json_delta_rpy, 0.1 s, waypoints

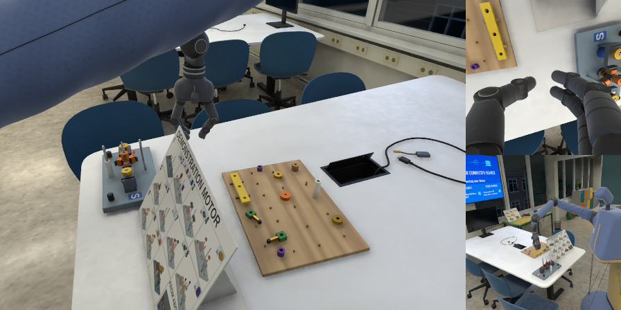R 768 -189 181, -5 6 -100, -56 83 8, 25, tips 0 -24 176, 15 23 178, -15 23 178. Base. Camera 123 -710 650, 71 43 -56, 51 -86 -1

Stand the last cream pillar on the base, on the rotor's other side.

{"arm": {"position": {"x": 31.0, "y": -72.0, "z": -8.0}, "rotation": {"roll": -0.4, "pitch": -0.5, "yaw": 5.5}, "grip": 0.17, "thumb": {"thumb_x": 0.0, "thumb_y": 0.8, "thumb_z": 0.0}, "index": {"index_x": 0.0, "index_y": 0.9, "index_z": -0.3}, "middle": {"middle_x": 0.0, "middle_y": 0.6, "middle_z": 0.0}}, "base": {"forward": 0.3, "left": 0.0, "turn_left": 0.0}}
